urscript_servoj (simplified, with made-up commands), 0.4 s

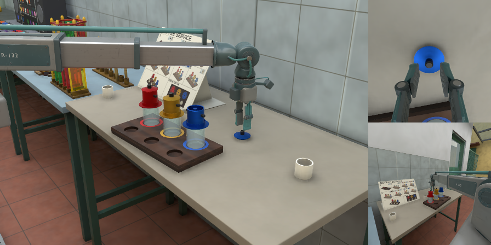R joints 31 87 200 200 0 -87 -22, 784 -448 52, 0 0 -100, -16 -99 0, 32. Torso joints 637. Base. Camera -68 -1295 585, 54 74 -41, 81 -59 -2
servoj([0.5487, 1.5154, 0.200, 0.200, 0.0025, -1.5113, -0.3893])
rq_move(170)
set_torso([0.637])
set_base([0.000, 0.000, 0.0000])

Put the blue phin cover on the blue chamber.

servoj([0.5503, 1.4886, 0.202, 0.202, 0.0079, -1.4884, -0.3914])
rq_move(234)
